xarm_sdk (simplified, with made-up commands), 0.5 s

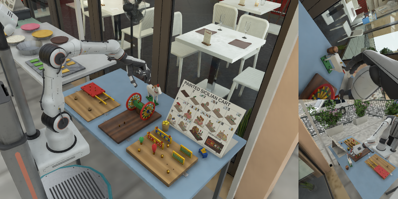R 637 26 176, 1 -53 -85, 100 3 0, 67, tips 21 22 177, 34 111 178, 9 111 178, -14 57 94, -30 55 84. Base. Camera -170 -1114 1048, 50 64 -59, 80 -59 3
arm.set_servo_cartesian([637.4, 25.6, 175.9, -179.9, 32.2, 91.8])
arm.set_gripper_position(417)
arm.move_thumb(21.0, 22.4, 176.6)
arm.move_index(33.9, 110.6, 178.2)
arm.move_middle(8.7, 110.6, 178.0)
arm.move_ring(-14.2, 57.2, 93.5)
arm.move_little(-30.3, 55.3, 84.3)
base.move(0.0, 0.0, 0.0)

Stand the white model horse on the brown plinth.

arm.set_servo_cartesian([675.0, 23.9, 167.7, -180.2, 25.1, 87.9])
arm.set_gripper_position(330)
arm.move_thumb(21.4, 31.2, 175.6)
arm.move_index(33.8, 102.3, 177.2)
arm.move_middle(8.6, 103.3, 177.0)
arm.move_ring(-14.1, 57.1, 92.2)
arm.move_little(-30.0, 55.3, 82.6)
